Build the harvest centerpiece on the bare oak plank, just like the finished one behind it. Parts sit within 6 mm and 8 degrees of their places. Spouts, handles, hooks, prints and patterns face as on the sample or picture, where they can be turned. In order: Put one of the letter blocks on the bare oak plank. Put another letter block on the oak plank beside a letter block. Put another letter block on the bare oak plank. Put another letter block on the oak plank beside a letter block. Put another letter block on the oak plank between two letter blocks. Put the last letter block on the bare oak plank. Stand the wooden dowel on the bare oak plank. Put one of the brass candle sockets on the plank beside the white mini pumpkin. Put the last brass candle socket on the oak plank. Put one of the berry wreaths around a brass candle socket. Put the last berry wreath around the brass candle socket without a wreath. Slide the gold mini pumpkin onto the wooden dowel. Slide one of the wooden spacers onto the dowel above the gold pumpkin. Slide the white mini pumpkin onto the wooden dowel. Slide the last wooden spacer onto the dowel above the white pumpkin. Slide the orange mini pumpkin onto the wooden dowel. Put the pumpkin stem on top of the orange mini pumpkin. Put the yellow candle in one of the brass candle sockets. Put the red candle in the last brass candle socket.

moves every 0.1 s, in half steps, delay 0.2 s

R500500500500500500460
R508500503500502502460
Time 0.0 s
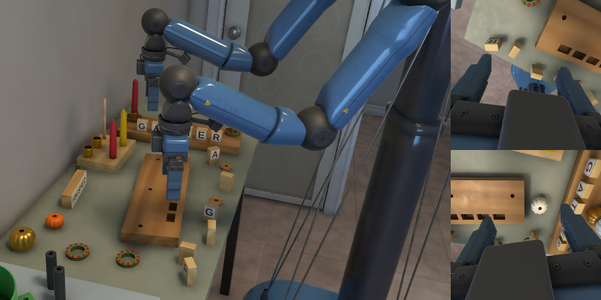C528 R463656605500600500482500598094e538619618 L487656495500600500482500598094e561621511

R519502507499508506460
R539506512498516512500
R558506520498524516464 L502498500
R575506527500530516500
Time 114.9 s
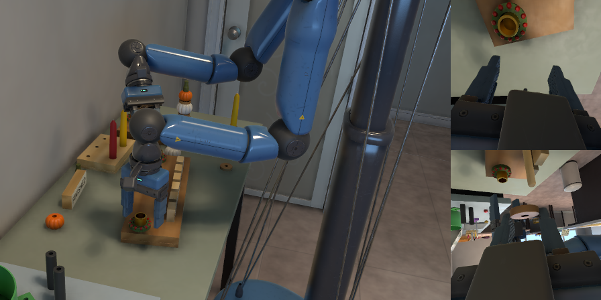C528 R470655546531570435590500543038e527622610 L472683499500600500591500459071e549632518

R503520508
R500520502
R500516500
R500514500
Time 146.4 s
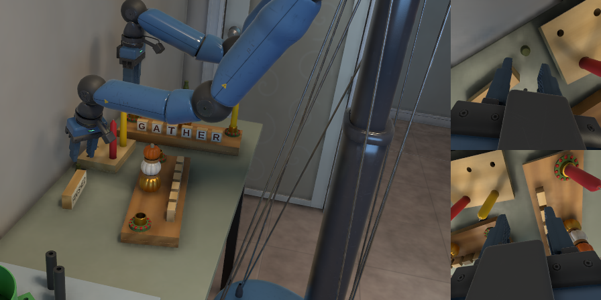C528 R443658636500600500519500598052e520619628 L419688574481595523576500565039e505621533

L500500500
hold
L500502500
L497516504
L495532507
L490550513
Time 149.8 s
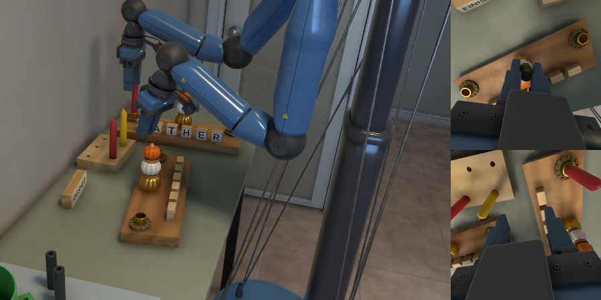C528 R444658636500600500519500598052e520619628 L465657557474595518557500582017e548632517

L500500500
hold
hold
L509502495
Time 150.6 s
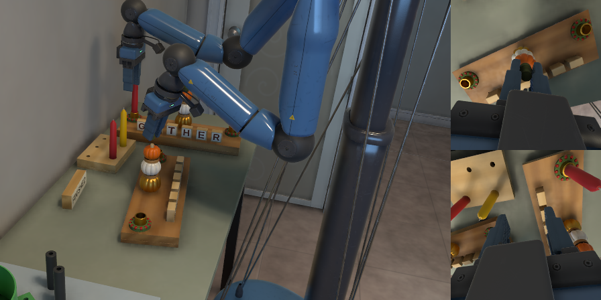C528 R443658636500600500519500598052e520619628 L469658555474595518557500582017e552632516

L500518498
L500516498
L502514498
L504512499
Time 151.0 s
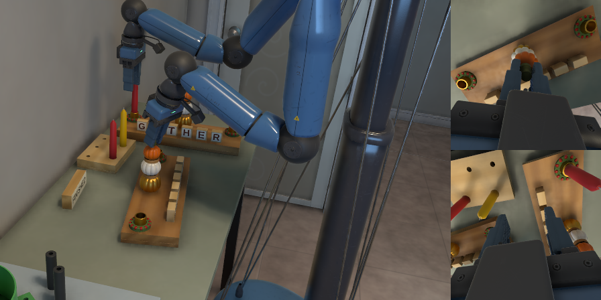C528 R443658636500600500519500598052e520619628 L469662554474595518557500582017e554632515

hold
hold
hold
L500512500
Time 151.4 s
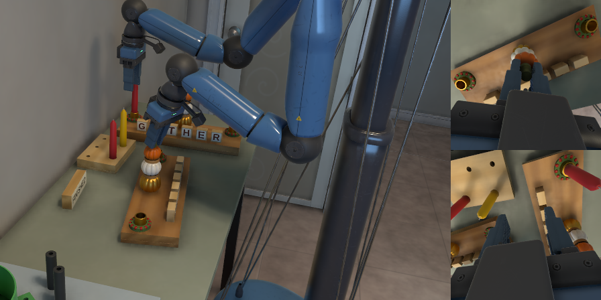C528 R444658636500600500519500598052e520619628 L470663554474595518557500582017e556632514

L500516500
L500518498
L502520498
hold
hold
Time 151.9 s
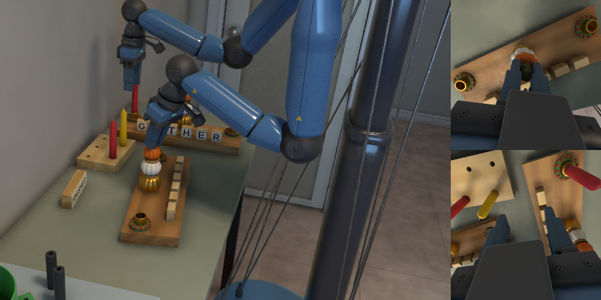C528 R444658636500600500519500598052e520619628 L470663554473595518557500582017e556632514

hold
L500510498
L500502498498500498514
hold
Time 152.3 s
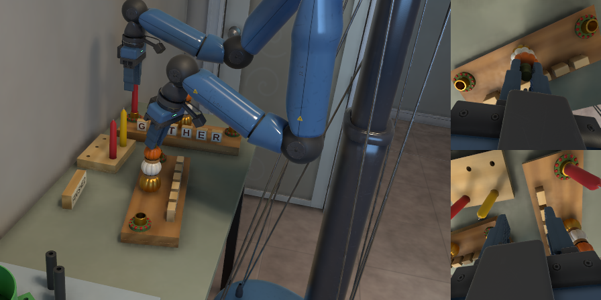C528 R444658636500600500519500598052e521619628 L470663554473595518557500582017e556632514

L500500500
hold
hold
hold
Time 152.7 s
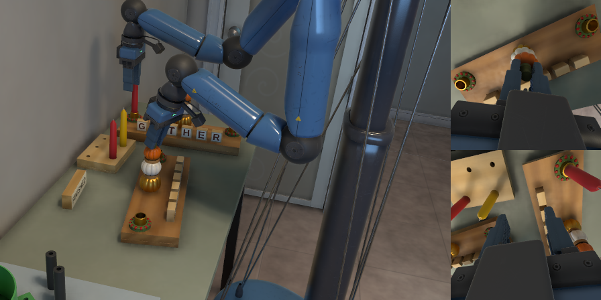C528 R443658636500600500519500598052e520619628 L470663554474595518557500582021e556632514

hold
hold
R502502486501498506489 L503486496
R506504469502494512500 L507472495
R511508447503492521500 L513456492
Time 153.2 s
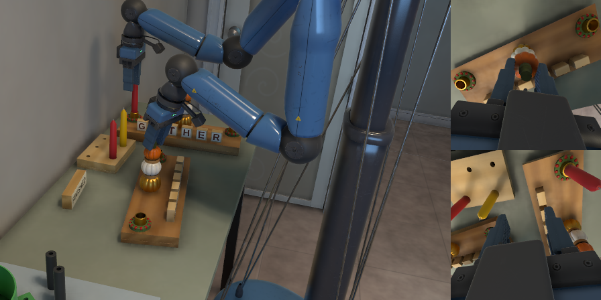C528 R443658636499600500519500598052e520619628 L470663554474595518557500582031e556632514

R512510429504490529500 L516448490
R512510427504488531500 L513458492
R511510437502490527500 L509474495
R506508456501494518500
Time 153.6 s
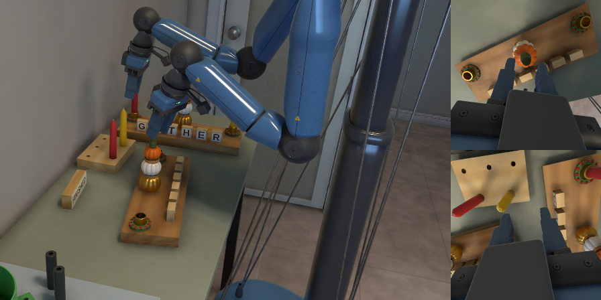C528 R445660623482598502512500599041e531625624 L472653552474595518557500582031e555632515

R504504474501496510500 L500498500
R502502488
R500500498500500502500
R500500500
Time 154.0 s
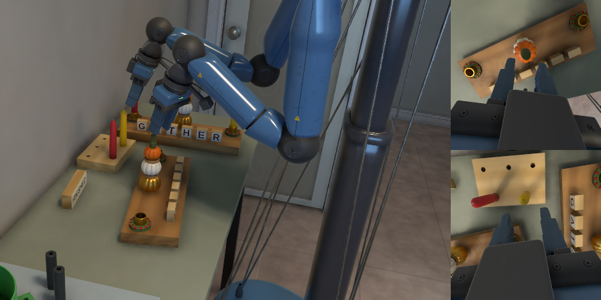C528 R447661614470595502507500600041e541628621 L473651552474595518557500582031e555632515

hold
R500502500
R496512501
R490526501
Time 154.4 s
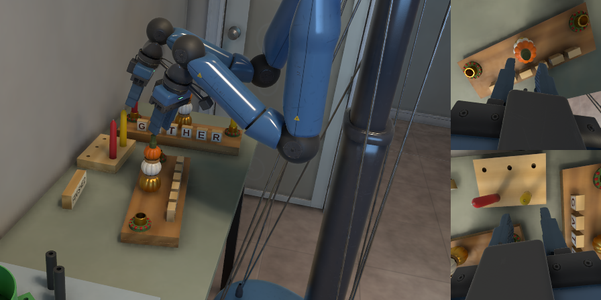C528 R447661614469595502508500600041e541628621 L473651552474595518557500582031e555632515

R484548502
R477564503
R480564501
R482556501
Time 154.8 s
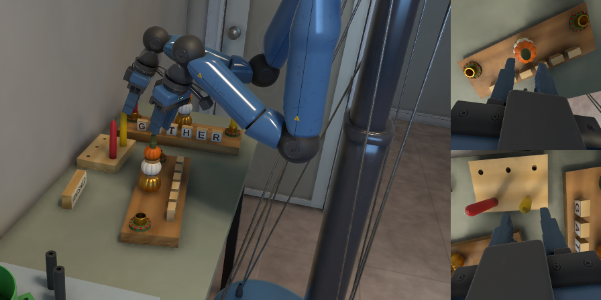C528 R444669615469595502508500600041e541628621 L473651552474595518557500582031e555632515

R488540500
R494522501500500500468
R496510499
R498506500
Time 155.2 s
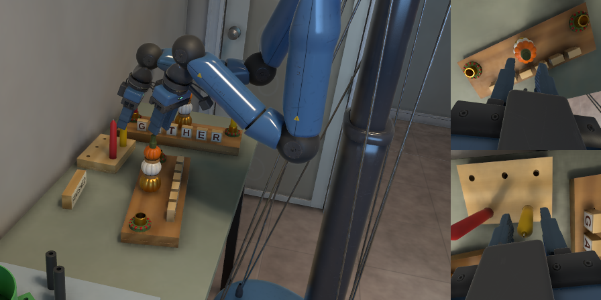C528 R440680615469595502508500600041e538627621 L473651552474595518557500582031e555632515

hold
hold
hold
hold
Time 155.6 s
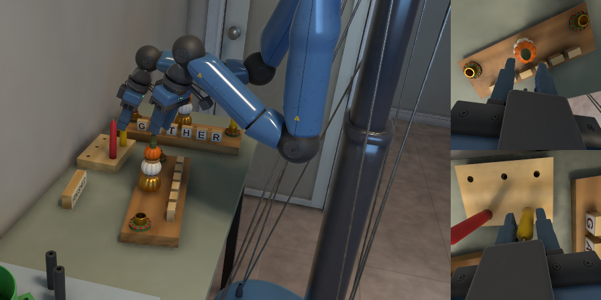C528 R440682615469595502508500600023e538627621 L473651552474595518557500582031e555632515

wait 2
R500486500
R500472500
R502458498
R511452495
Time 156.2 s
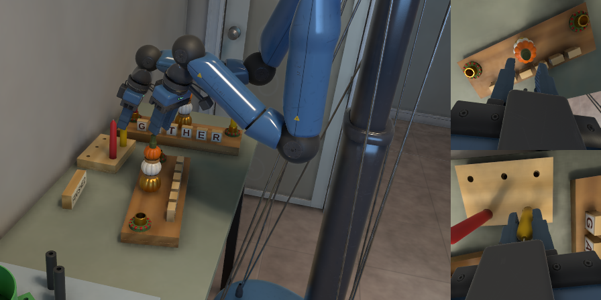C528 R440681615469595502508500600020e538627621 L473651552474595518557500582031e555632515

R532460488
R553472481
R570476474
R581474469500500498500
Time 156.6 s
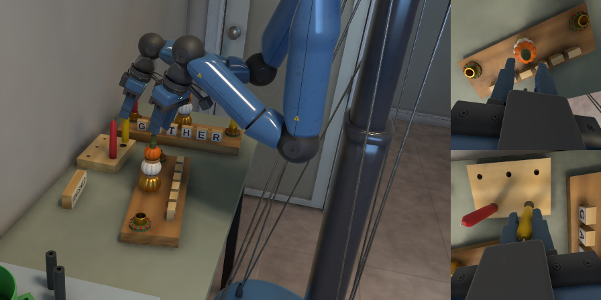C528 R443671614469595502508500600020e540628621 L473651552474595518557500582031e555632515

R585474468
R581476467
R571480470500500498500
R558486474
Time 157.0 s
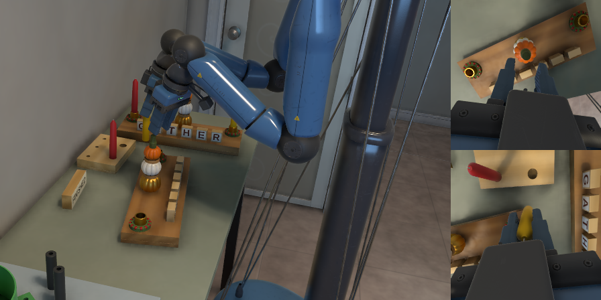C528 R460666607469595503508500600020e554631621 L473651552474595518557500582031e555632515

R539492481
R522496489498498498500
R509498495
hold
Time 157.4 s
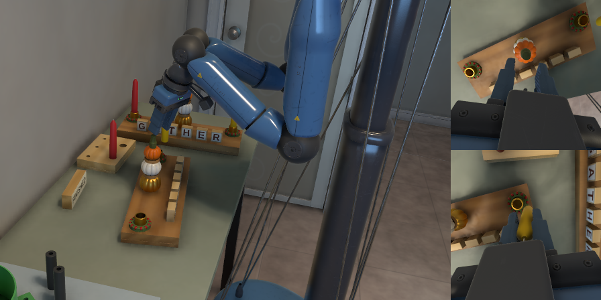C528 R473662601470595503508499600020e563632622 L473651552474595518557500582031e555632515

hold
R489502490
R476504481
R473512478
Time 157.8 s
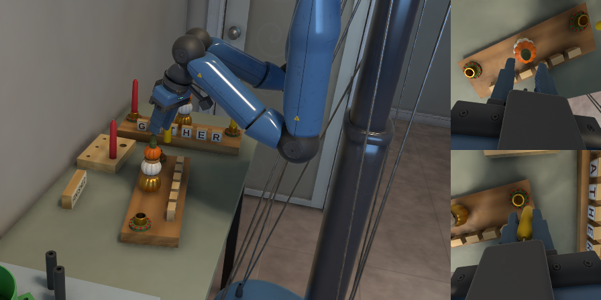C528 R474662601471596502507500600020e563632622 L473651552474595518557500582031e555632515

R476520481
R485522490
R496520497
R502518500
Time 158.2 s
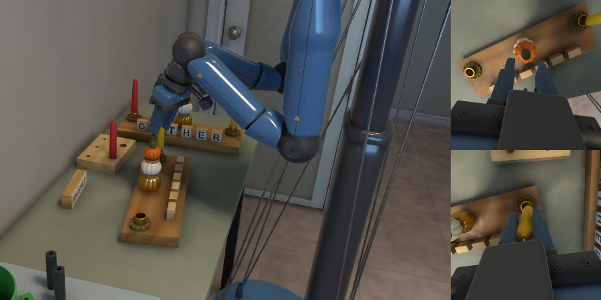C528 R469665597471596502507500600020e558632620 L473651552474595518557500582031e555632515

R502516500
R500516500
R500520500
R502520500
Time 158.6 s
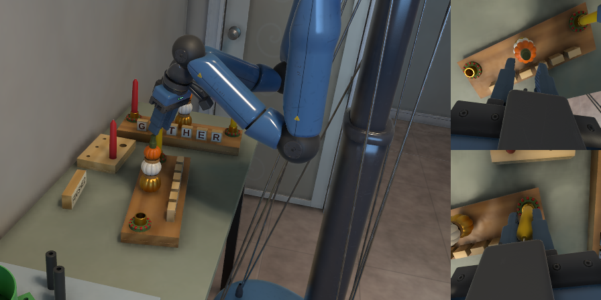C528 R468669596471596502507500600020e559632621 L473651552474595518557500582031e555632515

hold
hold
R502524502
R502530502
